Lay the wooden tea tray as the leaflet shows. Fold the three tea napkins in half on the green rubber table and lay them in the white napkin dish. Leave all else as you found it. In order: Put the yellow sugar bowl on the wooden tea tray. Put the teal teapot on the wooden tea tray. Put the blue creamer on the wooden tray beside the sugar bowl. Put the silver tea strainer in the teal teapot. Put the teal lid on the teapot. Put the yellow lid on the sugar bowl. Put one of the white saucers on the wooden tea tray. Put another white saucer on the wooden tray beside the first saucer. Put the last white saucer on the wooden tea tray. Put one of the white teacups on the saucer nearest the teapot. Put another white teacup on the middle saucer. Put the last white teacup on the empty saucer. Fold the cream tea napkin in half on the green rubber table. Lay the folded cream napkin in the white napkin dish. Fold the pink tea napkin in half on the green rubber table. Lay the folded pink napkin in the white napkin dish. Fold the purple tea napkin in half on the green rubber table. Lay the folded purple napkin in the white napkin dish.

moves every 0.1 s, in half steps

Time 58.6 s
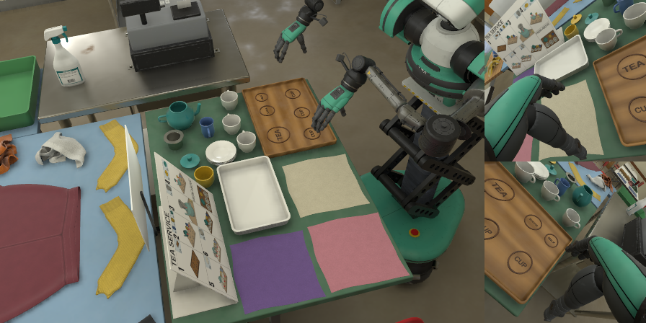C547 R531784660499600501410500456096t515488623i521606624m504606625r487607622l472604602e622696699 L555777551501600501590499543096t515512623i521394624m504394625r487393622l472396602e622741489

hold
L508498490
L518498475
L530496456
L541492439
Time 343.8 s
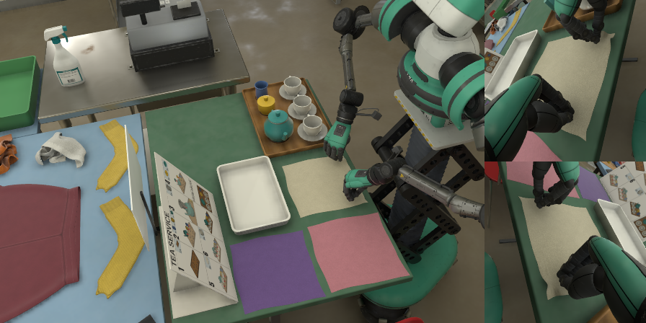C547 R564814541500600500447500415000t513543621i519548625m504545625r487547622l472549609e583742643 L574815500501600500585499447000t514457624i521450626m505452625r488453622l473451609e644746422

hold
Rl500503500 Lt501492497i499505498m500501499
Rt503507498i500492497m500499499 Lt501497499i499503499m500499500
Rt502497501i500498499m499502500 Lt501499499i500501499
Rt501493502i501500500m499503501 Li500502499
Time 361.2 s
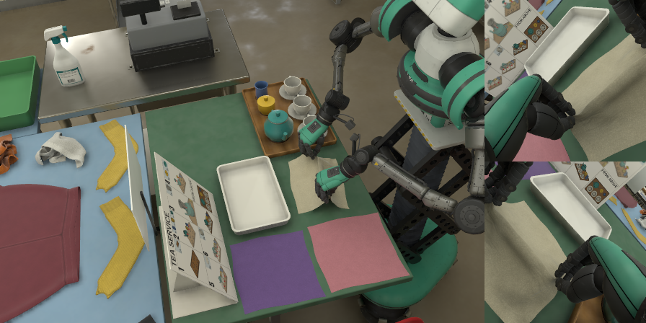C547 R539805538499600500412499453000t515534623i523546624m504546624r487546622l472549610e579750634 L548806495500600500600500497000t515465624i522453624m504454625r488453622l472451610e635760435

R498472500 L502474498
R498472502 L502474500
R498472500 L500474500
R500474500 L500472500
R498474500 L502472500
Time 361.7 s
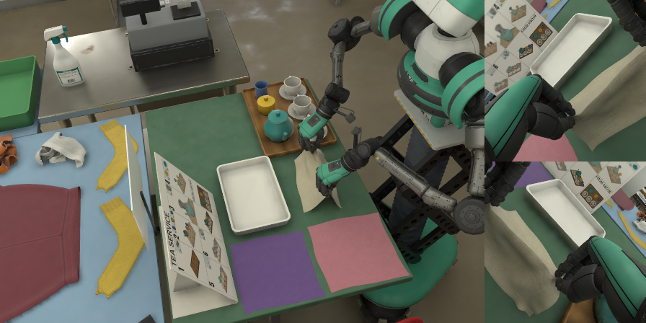C547 R538798539499600500412499453000t515534623i523546624m504546624r487546622l472549610e578748635 L548799495500600500600500497000t515465624i522453624m504454625r488453622l472451610e633759434

R498474500 L502474500
R498474500 L500474500
R496472499 L500474500
R496474499e488488499 L500474500
R492476498 L496474499
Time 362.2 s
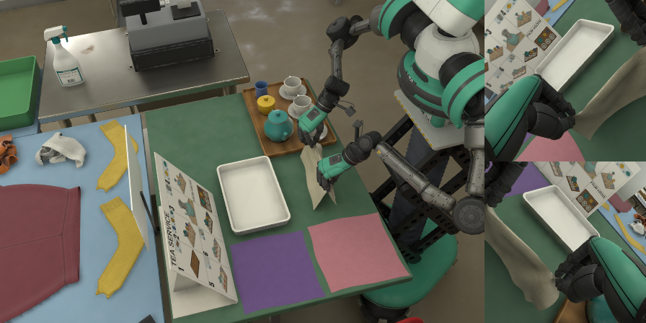C547 R538791538499600499412499453000t515534623i523546624m504546624r487546622l472549610e576746635 L548793495500600500600500497000t515465624i522453624m504454625r488453622l472451610e632758433

R488478497 L492476498
R484478496 L490478500
R484480496 L486478497
R482482496 L484480496e480492497
R481484496 L482482496
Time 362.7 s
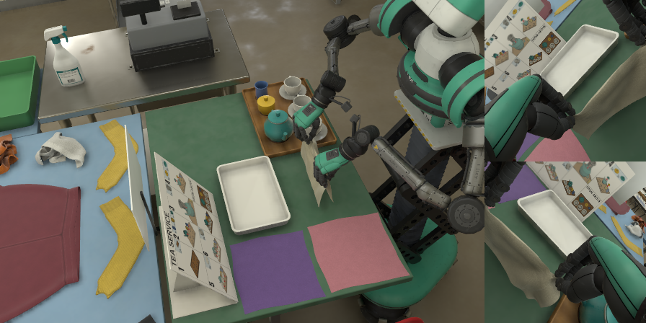C547 R534785537499600500412499453000t515534623i523546624m504546624r487546622l472549610e573744633 L545786494500600500600500496000t515465624i522453624m504454625r488453622l472451610e627757433

R479488495 L481488494
R477492495 L479492493
R475496494 L477494495
R475496492 L474498496
R475498494 L475498494
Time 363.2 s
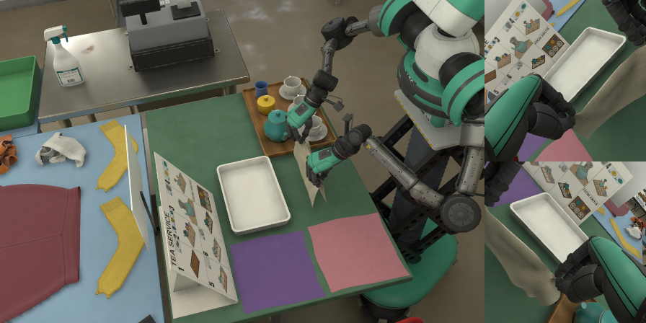C547 R527783536499600500412499453000t515534623i523546624m504546624r487546622l472549610e570744630 L539784493500600500600500496000t515465624i522453624m504454625r488453622l472451610e623757434

R475498494 L475498494
R475498494 L475498494
R475498494 L477498495
R481498496 L481498494
R486498497 L486498497
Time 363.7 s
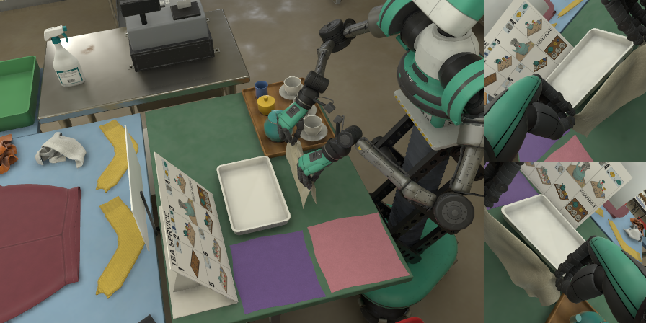C547 R520782534499600500412499453000t515534623i523546624m504546624r487546622l472549610e568744628 L532783491500600500600500496000t515465624i522453624m504454625r488453622l472451610e619756435

R492500498 L492498498
hold
hold
hold
hold
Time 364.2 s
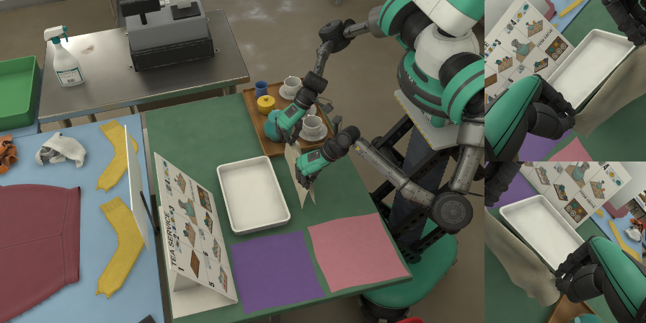C547 R519783534499600500412499453000t515534623i523546624m504546624r487546622l472549610e568744627 L531783491500600500600500496000t515465624i522453624m504454625r488453622l472451610e619756436

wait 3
R500498500
R500500500 L502500500
R502504500 L502506500
R504510501 L504512501
R506518501 L506518501
R507522504 L508522502
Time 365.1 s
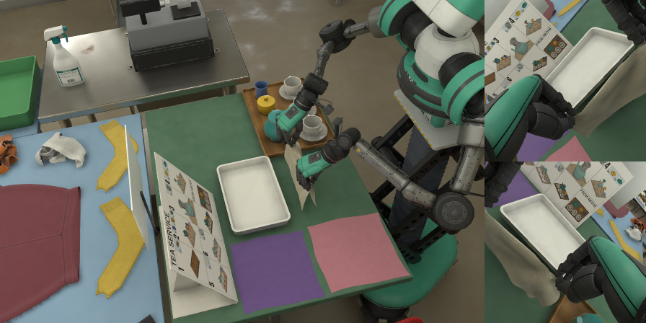C547 R520785534499600500412499453000t515534623i523546624m504546624r487546622l472549610e569745627 L532786491500600500600500496000t515465624i522453624m504454625r488453622l472451610e620757436

R509524504 L510524502
R510522502 L512524503
R512522503 L512522503
R516522504 L514520503
R518520504 L516518504
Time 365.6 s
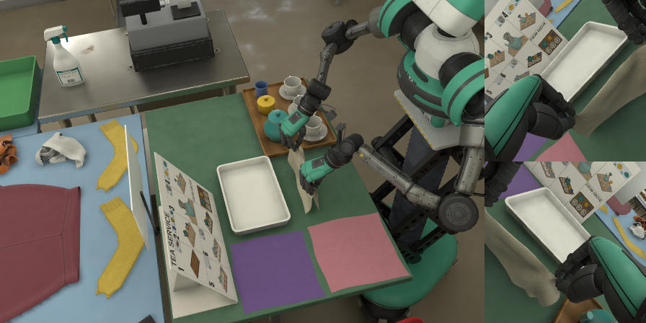C547 R523791535499600500412499453000t515534623i523546624m504546624r487546622l472549610e571747629 L535792492500600500600500496000t515465624i522453624m504454625r488453622l472451610e624758436

R518520504 L518520504
R518520504e506500508 L518520504
R518518504 L518520504
R516518504 L518520504
R518520504 L516520504
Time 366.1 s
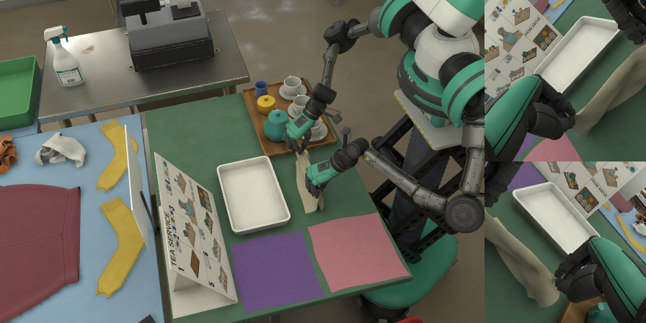C547 R528797536499600500412499453000t515534623i523546624m504546624r487546622l472549610e574748631 L540798493500600500600500496000t515465624i522453624m504454625r488453622l472451610e628759435

R518520504 L516520504
R516520504 L516520504
R517520506 L518520504
R519518506 L519518504
R519518504 L519516504
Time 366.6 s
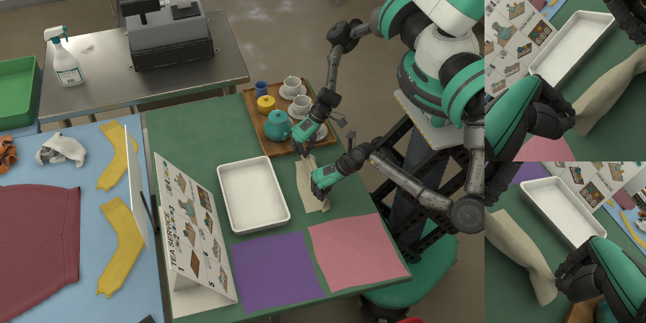C547 R532802537499600500412499453000t515534623i523546624m504546624r487546622l472549610e577749632 L545803494500600500600500497000t515465624i522453624m504454625r488453622l472451610e632760435

R519518504 L519518506
R519516504 L519516504
R521514505 L519516504
R521514505 L519516504
R521516505 L521516505
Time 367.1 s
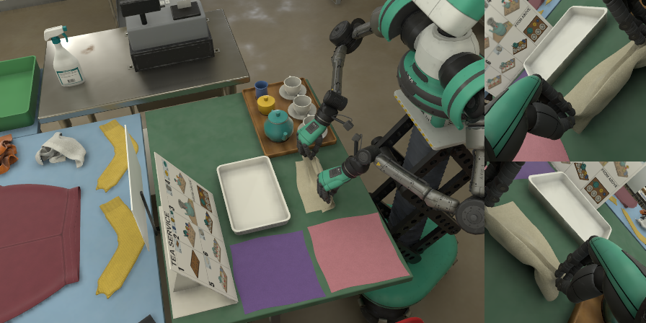C547 R538807539499600500412499453000t515534623i523546624m504546624r487546622l472549610e580750634 L550808495500600500600500497000t515465624i522453624m504454625r488453622l472451610e637761435

R521516505 L521516505
R521516505 L521516505
R519516504 L521516505
R519514504 L521514505e509496496
R521514505 L521514505
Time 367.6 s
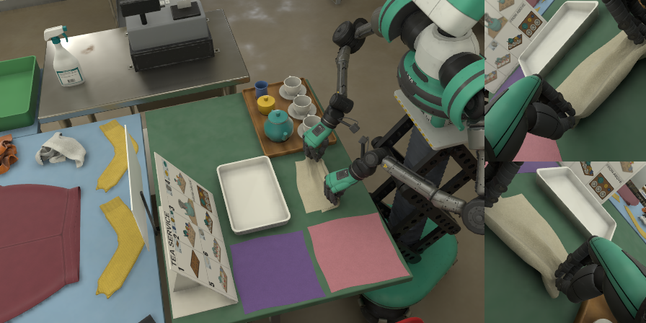C547 R543811540499600500412499453000t515534623i523546624m504546624r487546622l472549610e583752635 L556812497500600500600500497000t515465624i522453624m504454625r488453622l472451610e641760434

R523514505 L521514505
R523512505 L523512505
R523510505 L523510505
R519508504 L518508504
R514506503e500496502 L514506503
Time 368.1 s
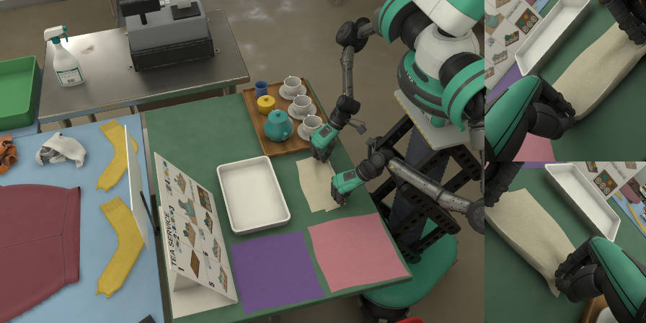C547 R549814541499600500412499453000t515534623i523546624m504546624r487546622l472549610e586752637 L561815498500600500600500497000t515465624i522453624m504454625r488453622l472451610e645760434

hold
hold
L500502500
hold
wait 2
Rt501512497i498495498m500500499r500503500l499502500 Lt501487496i498505498m500501499r499497500l499497500
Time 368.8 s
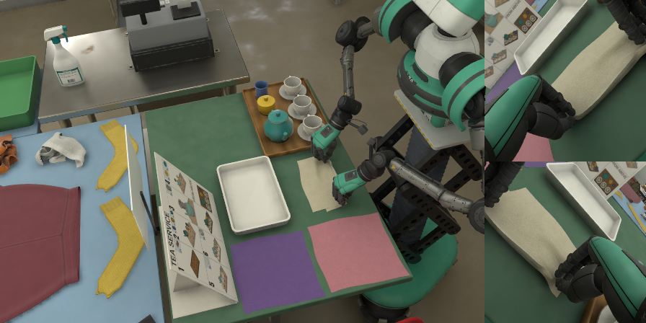C547 R550815541499600500412499453000t515534623i523547624m504546624r487546622l472549610e586752637 L562816498500600500600500497000t515465624i522453624m504454625r488453622l472451610e645760434

Rt500499500i499508502m499513502r499515502l497512502 L500498500t500500499i500490502m499487501r498486502l498487502
R502498500t500485501i500527503m499528503r499525502l498523501 Lt500516501i500475502m500475503r499476501l498475501
Rt500479501i500528502m500530502r499529500l501529499 L500498500t500522500i500472501m500466502r499475500l500473500
Ri499522500m501520500r501519498 Lt500520501i499477500m501477500r501483499l502482499
Ri499512498m501510498r501511498l503510499 Li499486498r501490499l502491499
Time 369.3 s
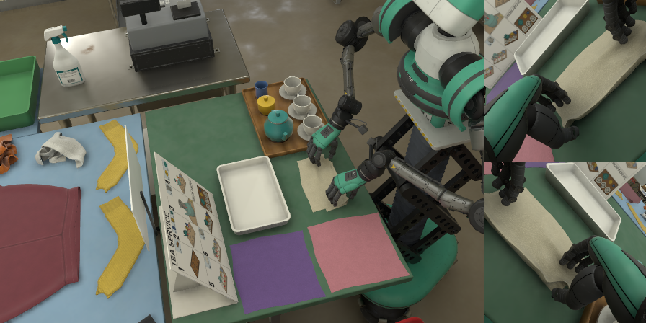C547 R550815542499600500412499453045t515516625i522575627m504576626r487577622l472579609e586752637 L563816498500600500600500497046t515484624i521425627m504422626r487426622l471422610e645760434

Rm500504499l501504499 Lr501493499l502495499
hold
hold
Rl500501500
R500498500
R500496500
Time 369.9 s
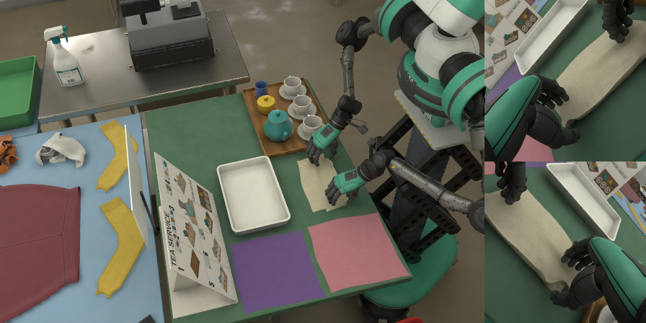C547 R550815542499600500412499453050t515514624i521579625m504579625r487580622l472582609e586752637 L563816498500600500600500497051t515486625i521421625m504421626r487420621l473418610e645760434

R502494502 L502496500
R506490501 L504492501
R508488502 L506490501
R506488501 L506488501
R506488501 L508488502
